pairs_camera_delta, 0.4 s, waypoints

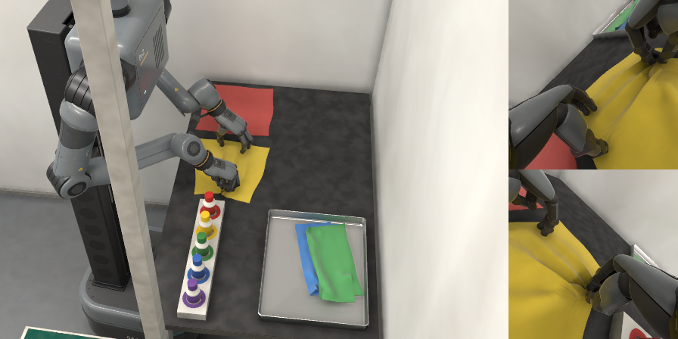R -91 52 1951, -2 68 74, 100 -1 3, 0, tips 18 40 122, 24 56 125, 6 56 124, -14 43 56. L -70 -79 2075, -2 68 73, -95 -23 19, 59, tips 16 -8 124, 27 -82 124, 6 -85 124, -13 -41 62. Base. Camera 1492, 2 -68 -74

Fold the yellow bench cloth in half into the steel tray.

R: position x=-1 y=+3 z=+3 rotation rx=-0.1 ry=-0.2 rz=+0.2 thumb thumb_x=+2 thumb_y=+21 thumb_z=-9 index index_x=-1 index_y=-15 index_z=-6 middle middle_x=+0 middle_y=-12 middle_z=-6 ring ring_x=+0 ring_y=+0 ring_z=+0 | L: position x=-1 y=+2 z=+3 rotation rx=-0.3 ry=-0.3 rz=+0.3 grip=-11 thumb thumb_x=+1 thumb_y=-11 thumb_z=+0 index index_x=+0 index_y=+4 index_z=+0 middle middle_x=+0 middle_y=+6 middle_z=+0 ring ring_x=+0 ring_y=+0 ring_z=+3
